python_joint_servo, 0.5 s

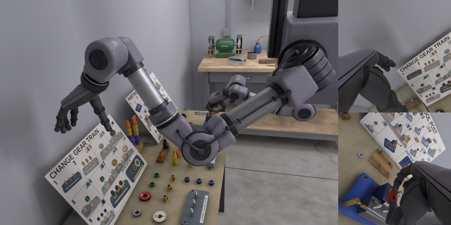R joints -23 1 133 -17 -70 0, 340 -334 111, 3 -28 -96, 99 -8 6, 12, tips 15 27 108, 22 63 109, 5 45 65, -12 42 57, -28 39 52. L joints 54 27 96 28 -113 3, 592 425 437, 0 0 -100, -100 0 0, 96, tips 15 12 123, 26 -105 124, 5 -106 125, -16 -106 122, -40 -102 103. Torso joints 649. Base. Camera 193 927 759, 28 -85 -45, -96 -28 -8
right.servo_j([-0.401, 0.010, 2.316, -0.294, -1.226, 0.003])
right.gripper.move(0.012)
right.move_thumb(0.015, 0.027, 0.108)
right.move_index(0.022, 0.063, 0.109)
right.move_middle(0.005, 0.045, 0.065)
right.move_ring(-0.012, 0.042, 0.057)
right.move_little(-0.028, 0.039, 0.052)
left.servo_j([0.944, 0.471, 1.682, 0.490, -1.966, 0.055])
left.gripper.move(0.096)
left.move_thumb(0.015, 0.012, 0.123)
left.move_index(0.026, -0.105, 0.124)
left.move_middle(0.005, -0.106, 0.125)
left.move_ring(-0.016, -0.106, 0.122)
left.move_little(-0.040, -0.102, 0.103)
torso.move(0.649)
base.move(0.000, 0.000, 0.000)

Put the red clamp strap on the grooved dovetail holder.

right.servo_j([-0.433, -0.064, 2.267, -0.408, -1.172, 0.071])
right.gripper.move(0.000)
right.move_thumb(0.016, 0.030, 0.107)
right.move_index(0.022, 0.058, 0.108)
right.move_ring(-0.011, 0.041, 0.058)
right.move_little(-0.027, 0.039, 0.053)
left.servo_j([0.944, 0.470, 1.681, 0.489, -1.967, 0.054])
